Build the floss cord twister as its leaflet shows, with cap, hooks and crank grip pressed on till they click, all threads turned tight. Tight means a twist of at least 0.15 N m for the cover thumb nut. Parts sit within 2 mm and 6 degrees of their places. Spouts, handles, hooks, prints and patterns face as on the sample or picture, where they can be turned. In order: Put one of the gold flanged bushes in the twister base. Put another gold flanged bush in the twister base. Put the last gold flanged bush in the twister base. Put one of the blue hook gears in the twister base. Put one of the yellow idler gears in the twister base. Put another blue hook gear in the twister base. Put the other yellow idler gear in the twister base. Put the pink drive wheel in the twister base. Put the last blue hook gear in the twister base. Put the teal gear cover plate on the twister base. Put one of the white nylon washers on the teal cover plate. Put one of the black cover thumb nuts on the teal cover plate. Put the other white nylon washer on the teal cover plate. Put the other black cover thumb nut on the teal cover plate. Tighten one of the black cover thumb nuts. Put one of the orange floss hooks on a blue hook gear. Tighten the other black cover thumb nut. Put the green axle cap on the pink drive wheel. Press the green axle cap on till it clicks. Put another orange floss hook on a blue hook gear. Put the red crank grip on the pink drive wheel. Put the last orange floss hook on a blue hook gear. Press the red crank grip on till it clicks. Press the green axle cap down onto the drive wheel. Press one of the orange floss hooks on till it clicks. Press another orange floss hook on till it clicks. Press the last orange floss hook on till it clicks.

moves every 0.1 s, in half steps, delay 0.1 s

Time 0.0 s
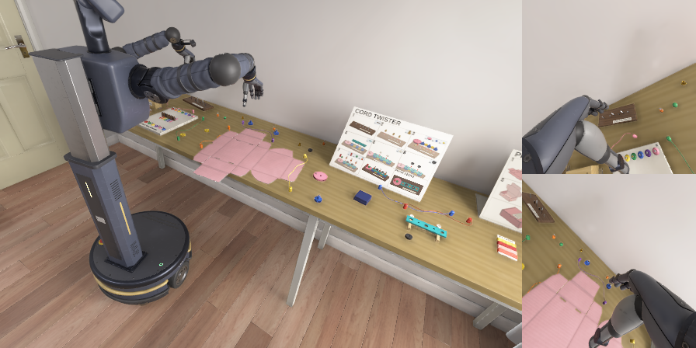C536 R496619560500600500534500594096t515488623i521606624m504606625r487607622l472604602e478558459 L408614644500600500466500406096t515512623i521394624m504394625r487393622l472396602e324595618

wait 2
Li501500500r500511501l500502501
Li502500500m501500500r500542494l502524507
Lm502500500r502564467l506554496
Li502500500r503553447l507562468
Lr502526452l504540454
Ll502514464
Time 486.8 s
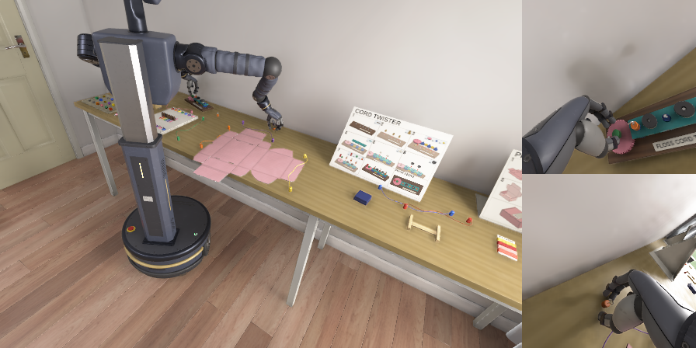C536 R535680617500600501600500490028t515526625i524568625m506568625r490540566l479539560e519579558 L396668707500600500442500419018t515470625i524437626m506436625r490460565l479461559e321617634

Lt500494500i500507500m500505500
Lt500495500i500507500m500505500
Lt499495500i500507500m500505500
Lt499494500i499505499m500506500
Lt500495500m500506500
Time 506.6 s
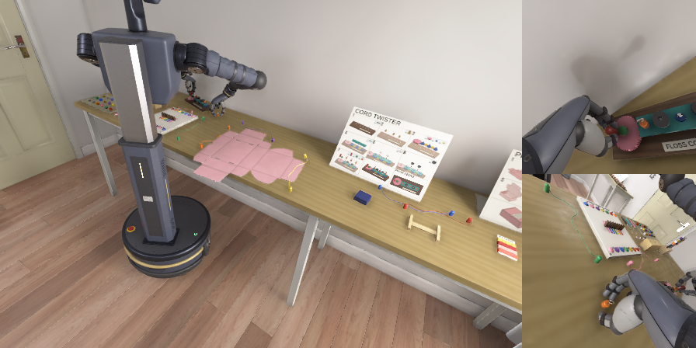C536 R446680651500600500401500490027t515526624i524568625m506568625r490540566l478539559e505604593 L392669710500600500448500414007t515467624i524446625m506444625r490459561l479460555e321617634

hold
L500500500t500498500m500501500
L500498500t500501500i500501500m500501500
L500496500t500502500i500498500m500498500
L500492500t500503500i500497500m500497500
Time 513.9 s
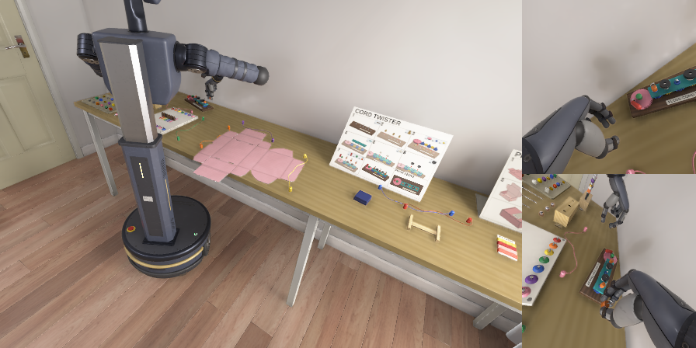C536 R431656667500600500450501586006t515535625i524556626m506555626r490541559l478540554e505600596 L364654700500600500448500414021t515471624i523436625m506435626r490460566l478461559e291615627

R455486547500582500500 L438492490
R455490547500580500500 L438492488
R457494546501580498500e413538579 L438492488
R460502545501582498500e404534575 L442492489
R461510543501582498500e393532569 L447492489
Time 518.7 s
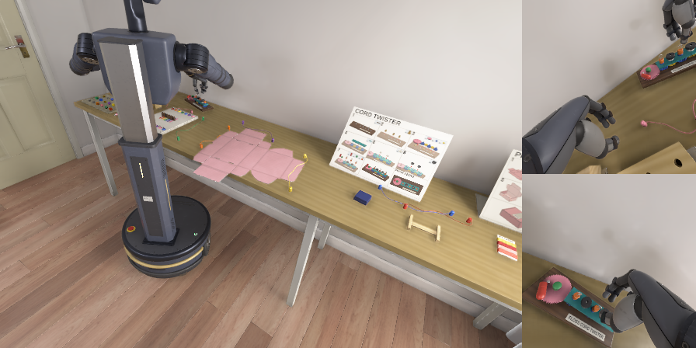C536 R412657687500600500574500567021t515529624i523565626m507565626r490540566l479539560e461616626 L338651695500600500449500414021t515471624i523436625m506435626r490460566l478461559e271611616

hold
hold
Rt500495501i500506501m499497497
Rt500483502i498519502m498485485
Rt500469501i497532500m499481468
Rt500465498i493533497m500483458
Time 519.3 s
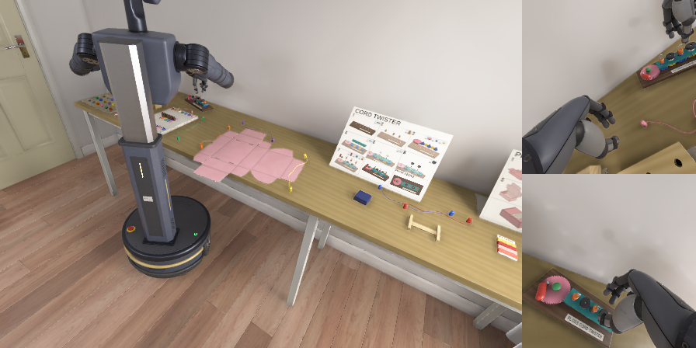C536 R412657687500600500574500567037t515515626i522583628m505550610r490540566l479539560e461616626 L338650695500600500449500414021t515471624i523436625m506435626r490460566l478461559e271611616

Rt500473497i494523496m501493468
Ri495511497m501500482
Rm501500492
hold
R497498501500498500500t501503501i500496501
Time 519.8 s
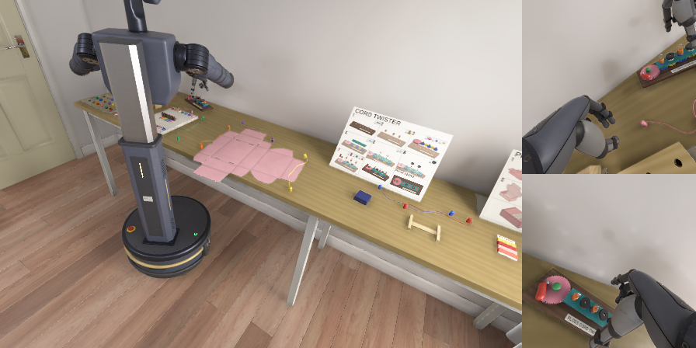C536 R412657687500600500574500567072t515488623i515606624m506543576r490540566l479539560e461616626 L338650695500600500449500414021t515471624i523436625m506435626r490460566l478461559e271611616

R493498506497490497500t501512502i500488502m500500499
R486496510494478493500t500516501
R477492517492458488500i500486500
R466492522487440482500t500509500i500489500
R464492521487432478500t500512500i500489500
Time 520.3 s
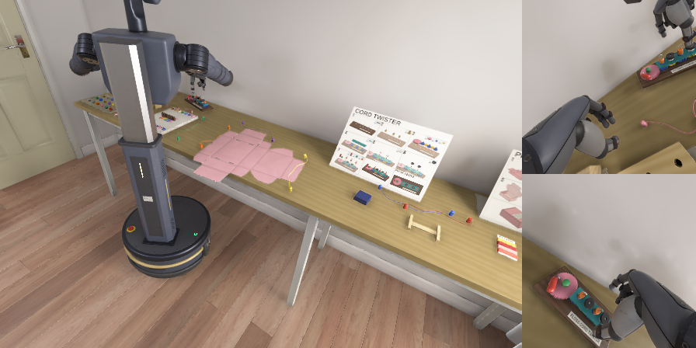C536 R408655690509599494552500586047t515504624i515588625m506543575r490540566l479539560e459612628 L338650695500600500449500414021t515471624i523436625m506435626r490460566l478461559e271611616

R467492520489430477500t500515500i500488500e498466516
R470492519493430478500t500511500i500488500e503466514
R470492517496430477500t500510500i500488500
R469494514499430474500t500508500i500489500
R469496514503430475500t500509500i500495500
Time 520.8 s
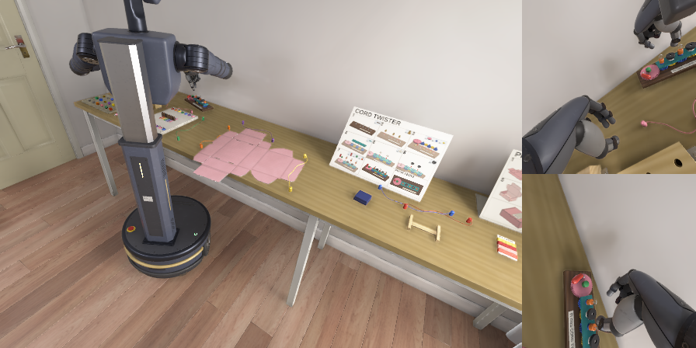C536 R400653695534594503490501599021t515521625i515571626m506543575r490540566l479539560e458605632 L338650695500600500449500414021t515471624i523436625m506435626r490460566l478461559e271611616

R470498512506430477500t500503500i500495500
R472500511508428478500t500504500e518478503
R474500512512428479500t500505498i500492498m500500499r500500499e523476500
R476504512514430480500t500502500i500499500m499500500r499500500
R477508511518430481500t500501500
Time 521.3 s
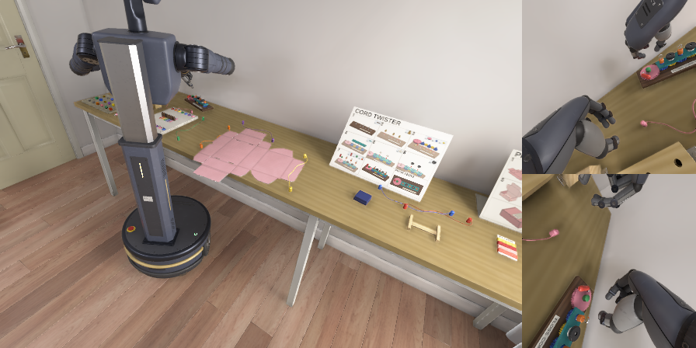C536 R393653700541584536431502573010t515529624i515563625m506543574r490540566l479539560e463600632 L338650695500600500449500414021t515471624i523436625m506435626r490460566l478461559e271611616

R479514509521430484500
R486524510521430489500
R489536507521436491500r501500500
R495548502513458494500m501500500
R500552500505482498500
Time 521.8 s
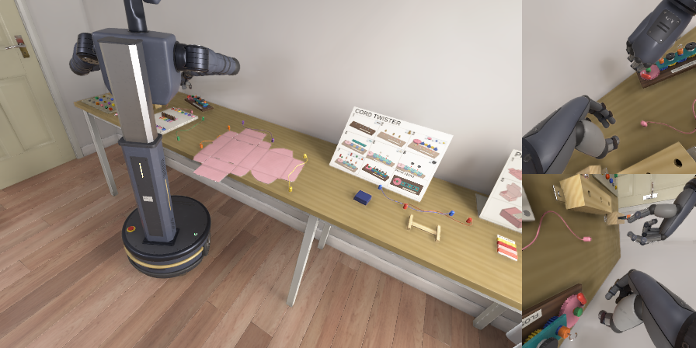C536 R388660703520571568403503525012t515528624i516566626m506543574r490540566l479539560e469600630 L338650695500600500449500414021t515471624i523436625m506435626r490460566l478461559e271611616

R498542499
R498528499
R500514500e496504500
hold
hold
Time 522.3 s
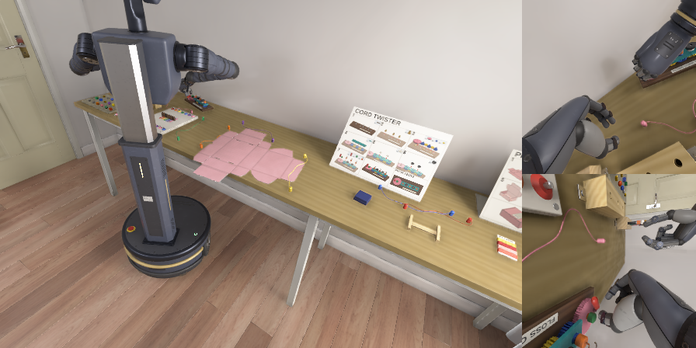C536 R388667703519570568403503523012t515528624i516566626m507543574r491540566l479539560e468604629 L338650695500600500449500414021t515471624i523436625m506435626r490460566l478461559e271611616

hold
R498504499499502502500
R498510499499504502500
R498520499
R498524499
R500524500
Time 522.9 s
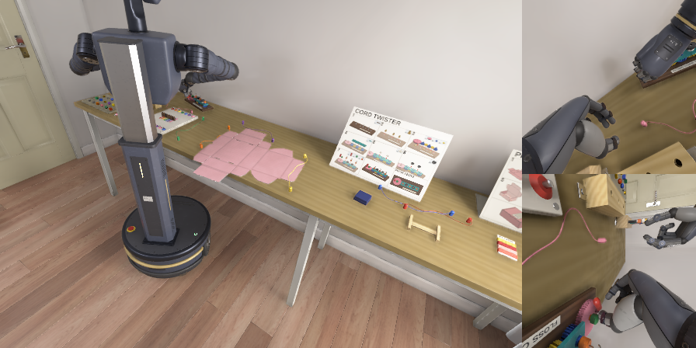C536 R388670703519571568403502525012t515528624i516566626m507543574r491540566l479539560e467607628 L338650695500600500449500414021t515471624i523436625m506435626r490460566l478461559e271611616

R500518500
R502514501t500499500
hold
Rt500498500
hold
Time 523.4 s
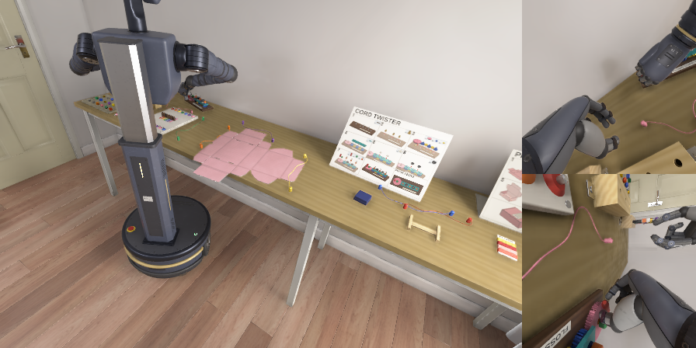C536 R388673703519571568403502525011t515529624i516566626m507543574r491540566l479539560e466609628 L338650695500600500449500414021t515471624i523436625m506435626r490460566l478461559e271611616

hold
Rt500497501
Rt500502501i500495500
Rt500503501i500494500
Rt500504500i500494500
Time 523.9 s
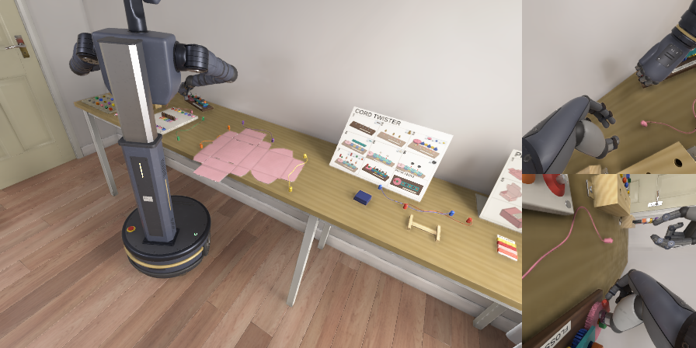C536 R388673703519571568403502525009t515530625i516564626m507543574r491540566l479539560e466609628 L338650695500600500449500414021t515471624i523436625m506435626r490460566l478461559e271611616

R500500500t500506500i500495500
Rt500505499i500495499m500500499r500500499l500500499
Ri501495498m500500497r500500497l500500498
Rt500506498i501492498l500500497
Ri501493498m500500497r500500497
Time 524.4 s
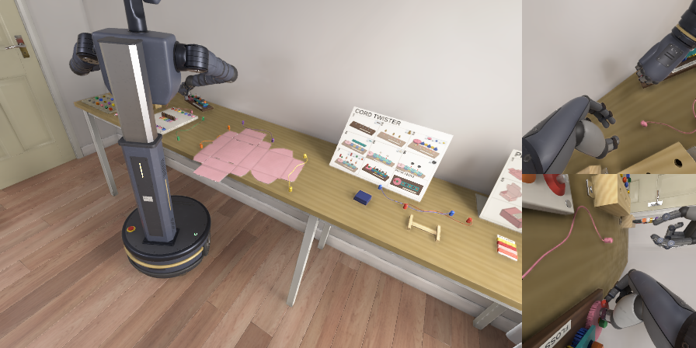C536 R388673703519571568403502525004t515533625i516559626m507544573r491540564l479539558e466609628 L338651695500600500449500414021t515471624i523436625m506435626r490460566l478461559e272611616

Ri501494499m500500497r499501498l500501498
Rm500500497r499501498
hold
R503500499
R503498499
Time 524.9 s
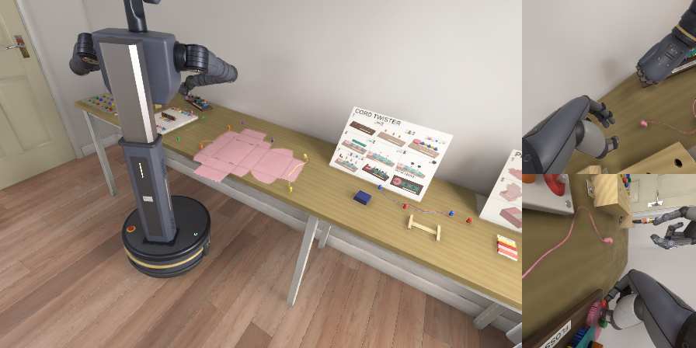C536 R388673703519571568403502525004t515533625i516559626m507544569r490541561l478540556e466609628 L338650695500600500449500414021t515471624i523436625m506435626r490460566l478461559e271611616

R500496500
R500490500
R500482500
R500478500t502506499r500500499l501500499
R500484500
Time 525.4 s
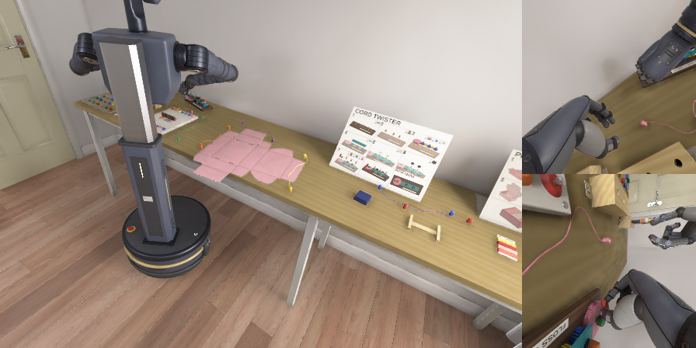C536 R388671703519571568403502525004t515533625i516559626m507544569r490541561l478540556e467607628 L338651695500600500449500414021t515471624i523436625m506435626r490460566l478461559e271611616

hold
hold
Rt500505498i501495498
R500498500t500504499i501496499r500500501l500500501
R500492500i500497499m500500501
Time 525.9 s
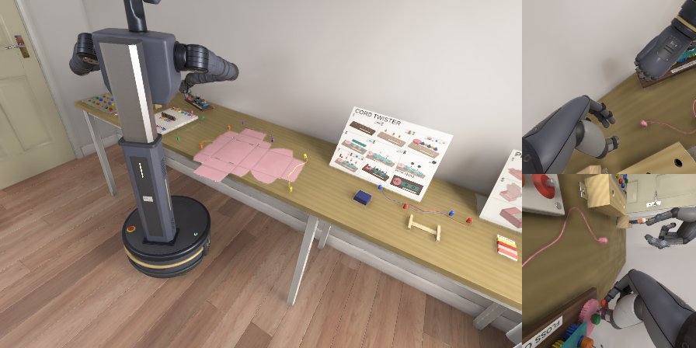C536 R388669703519571568403502525004t516533625i516559626m507544569r490541561l479540555e467606628 L338651695500600500449500414021t515471624i523436625m506435626r490460566l478461559e271611616

R500484500t500506499i500495499
R500472500t500507498i500494498
R501460498498502499500m500500499
R503454491490514503500t500506498i501494498
R506454483480528508500e503468510
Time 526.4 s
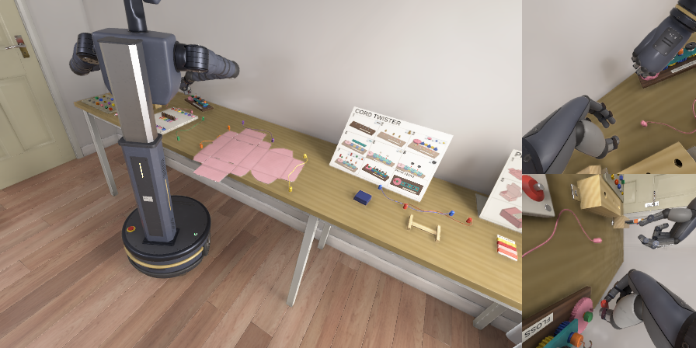C536 R388662703520572567404503527003t515533625i516559626m507544569r490541562l478540556e469601629 L338651695500600500449500414021t515471624i523436625m506435626r490460566l478461559e271611616

R514460467472540513500r500500499e506472507
R524468451465548519500l500500499
R534480442464552523500
R542486439465552525500
R548490441469552527500
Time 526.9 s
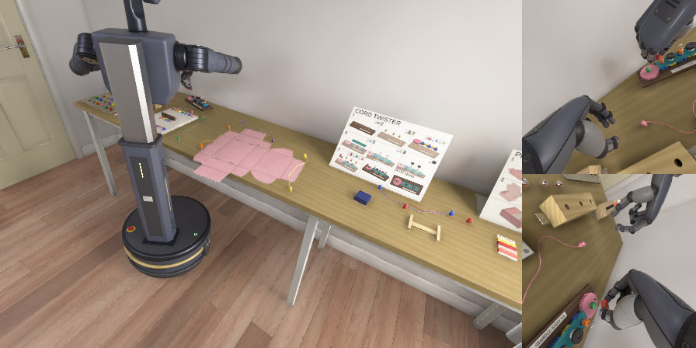C536 R394655690527590533421501562004t515533625i516559626m507544569r490541561l478540555e475598627 L338651695500600500449500414021t515471624i523436625m506435626r490460566l478461559e271611616

R553492443472552530500
R557496444475552533500
R561500444479550535500
R564504447482550536500e569510434
R568506450486552537500e571508424
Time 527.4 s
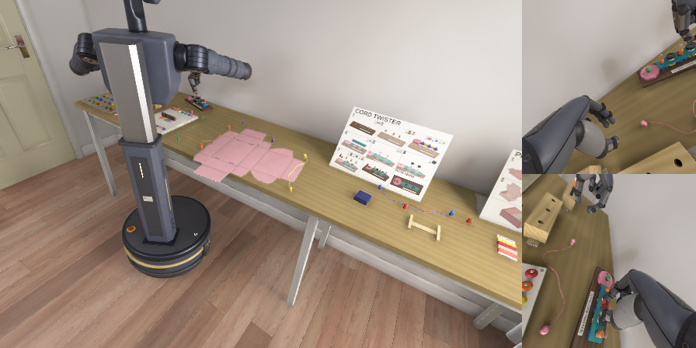C536 R409654674506600502458501591004t515533625i516559626m507544569r490541561l478540555e491602614 L338651695500600500449500414021t515471624i523436625m506435626r490460566l478461559e271611616

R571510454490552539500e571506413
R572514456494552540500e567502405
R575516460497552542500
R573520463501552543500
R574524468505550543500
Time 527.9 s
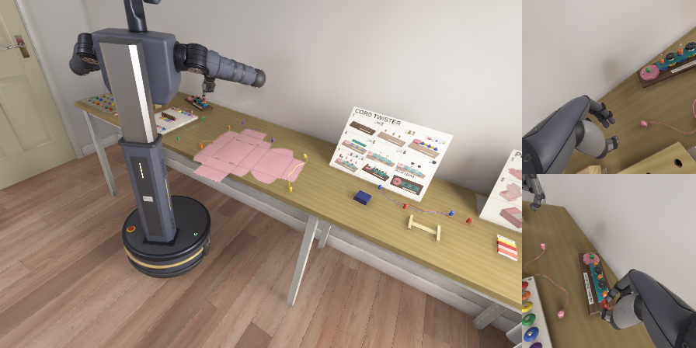C536 R427657663469595502505500600004t515533624i516559626m507544569r490541561l478540555e508602588 L338651695500600500449500414021t515471624i523436625m506435626r490460566l478461559e271611616

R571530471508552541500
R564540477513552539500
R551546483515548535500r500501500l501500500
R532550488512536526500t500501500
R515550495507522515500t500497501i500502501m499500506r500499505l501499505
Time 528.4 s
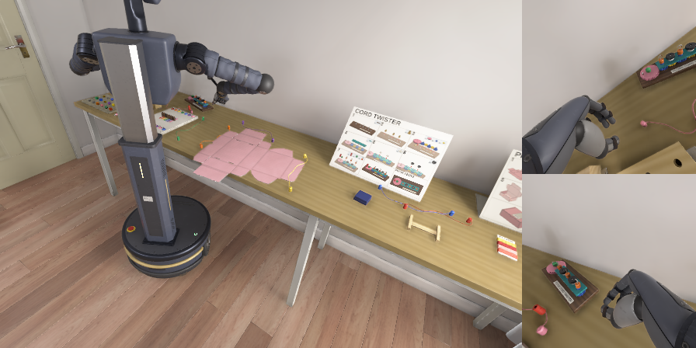C536 R442666657445578530548500588000t515539623i517553624m507544568r490541561l478540555e513604570 L338650695500600500449500414021t515471624i523436625m506435626r490460566l478461559e271611616

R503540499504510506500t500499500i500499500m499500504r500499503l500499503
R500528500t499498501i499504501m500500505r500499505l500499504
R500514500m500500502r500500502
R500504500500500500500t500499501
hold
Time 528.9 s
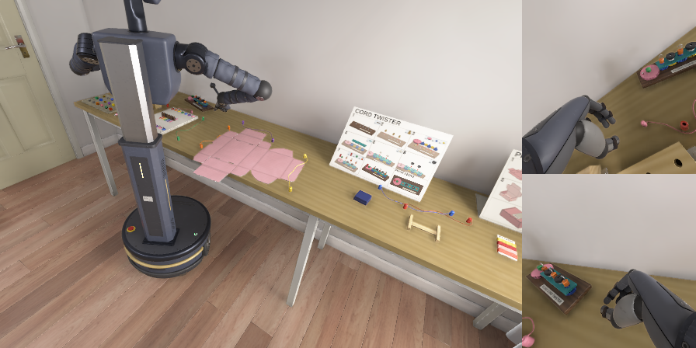C536 R443674657444574536554500584000t515536624i516557625m506543574r490540566l479539559e511609568 L338650695500600500449500414021t515471624i523436625m506435626r490460566l478461559e271611616

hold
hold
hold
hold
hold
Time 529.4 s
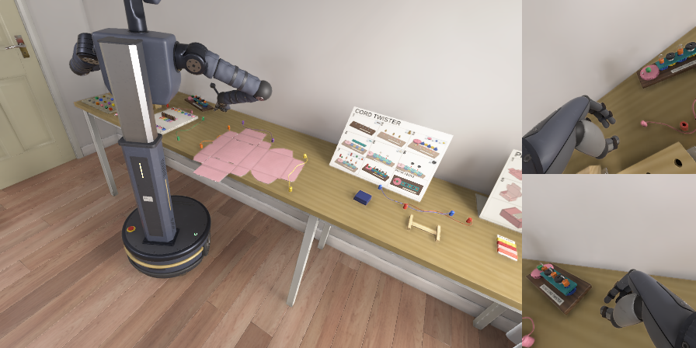C536 R443674657444574536553500585000t515536624i516557625m506543574r490540566l479539560e511609568 L338650695500600500449500414021t515471624i523436625m506435626r490460566l478461559e271611616

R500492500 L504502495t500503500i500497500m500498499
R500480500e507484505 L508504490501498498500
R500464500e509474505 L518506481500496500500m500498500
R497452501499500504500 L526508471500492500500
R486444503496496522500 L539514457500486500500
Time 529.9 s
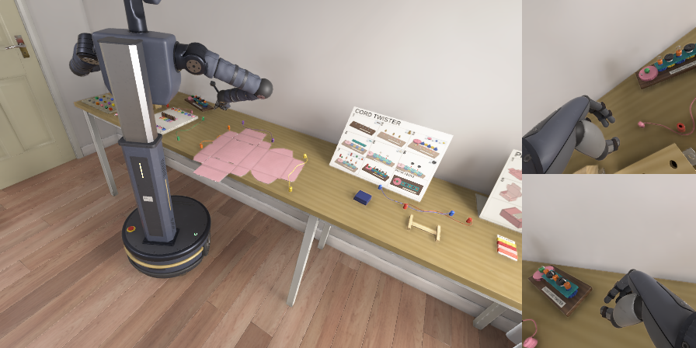C536 R443668657443574536553500584000t515536624i516557625m506543574r490540566l479539560e513604569 L341651692500600500450500413026t515474624i523433625m506433625r490460566l478461559e272612615

R471442504492494544500 L550518446500480500500
R456454509487492559500 L556520442500476500500
R443472511482490566500 L555524444500476500500
R436484512479490567500 L552536447498478499500
R434490512477490566500 L546544451498480499500
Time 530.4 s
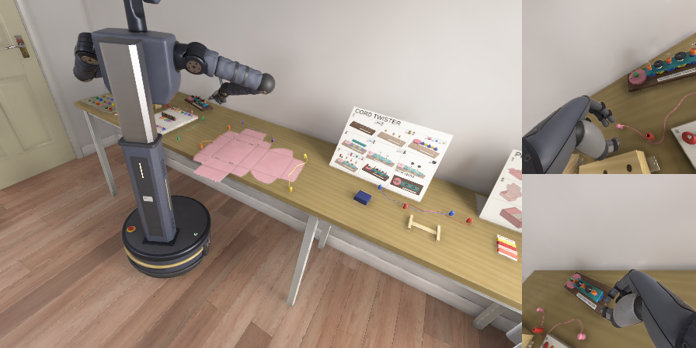C536 R431656659414545524540532586000t515536624i516557625m506543574r490540566l479539560e513602572 L354657678500600500468500405027t515474624i523433625m506432625r490460566l478461559e278621614

R429492512476490564500 L532548465500484500500
R432492511477492557500 L518548479500490500500e516524491
R447494510481494540500 L508536490500494500500
R466496506487496523500 L501524496
R483496500 L500510500
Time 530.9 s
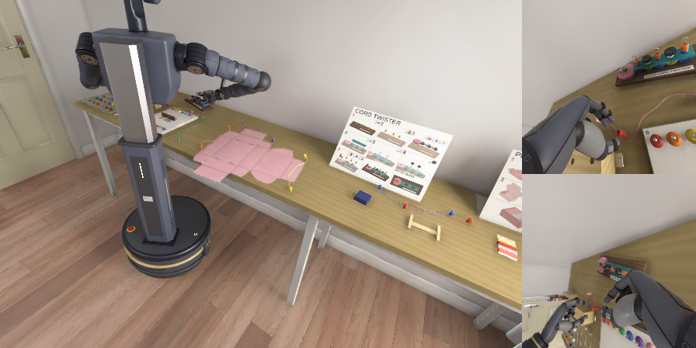C536 R414652661401502513511561578000t515536624i516557625m506543574r490540566l479539560e509602586 L360668672500600500479500402027t515474624i523433625m506432625r490460566l478461559e282628611

R494498498
hold
hold
L500500500
Rt500495501i500507502m500501503
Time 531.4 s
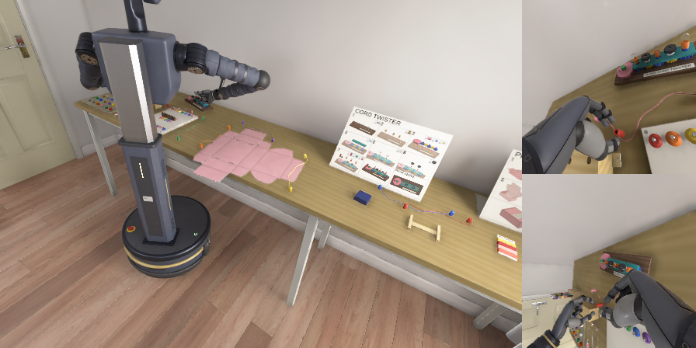C536 R413652661401500512510563577000t515536624i516557625m506543574r490540566l479539560e509602587 L360669672500600500479500402027t515474624i523433625m506432625r490460566l478461559e282628611

Rt500483503i500515503m499505522
Rt500467502i502534502m498527543
Rt501465500i507538499m499550546
Rt501471497i506526498m501558529
Rt500480496i506512498m502540509
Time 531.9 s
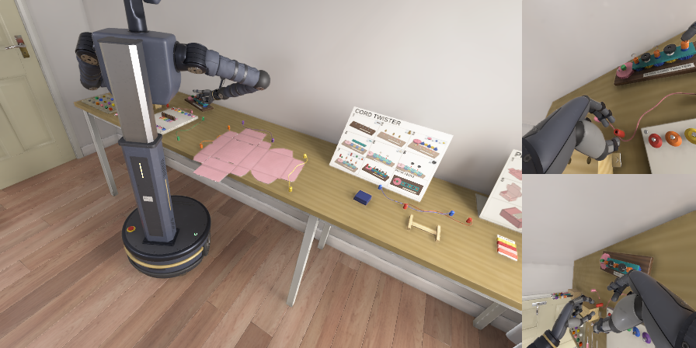C536 R413652661401500512510563577078t516499626i521597627m505588626r490540566l479539560e509602587 L360669672500600500478500402027t515474624i523433625m506432625r490460566l478461559e282628611

R500500500499500502500i503509497
Rm501506499
hold
Rt500507501i500499500m500496500
Rt500511501i500491500m500488500 L500504500
Rt500515501m500488500 L499510502500498500500
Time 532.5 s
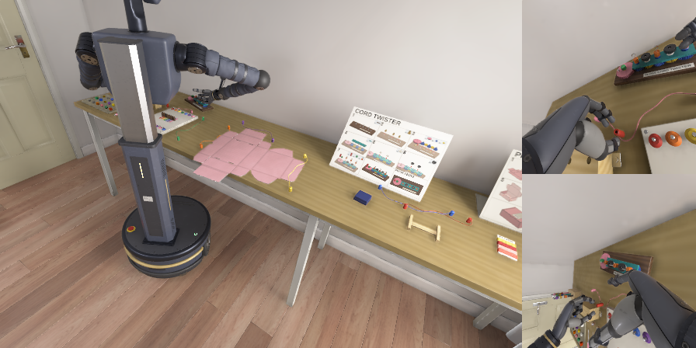C536 R413652661401500512509563577095t515492624i523599626m506604625r490540566l479539560e509602587 L360669672500600500478500402027t515474624i523433625m506432625r490460566l478461559e282628611

Rt500512500m500488500 L500518500
Rt500511500i500494499m500488500 L500524500
Rt500512500i500491500m500488500 L498524499
Rt500513500i500490500m500488500 L500518500
Rt500511500i500490500m500488500 L500510500
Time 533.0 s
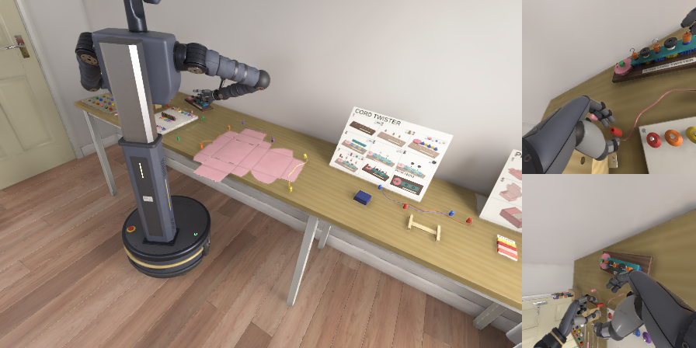C536 R413652661401500512509563577059t515511625i523586626m506584625r490540566l479539560e509602587 L360674672500600500479500402027t515474624i523433625m506432625r490460566l478461559e283630610

Rt500509500i500489500m500488500
Rt500509500i500488500m500489500
Rt500502500i500494500m500495500
Rt500503500i500494500m500496500
Rt500501499i500497499 Lt500496500i500503500m500504500
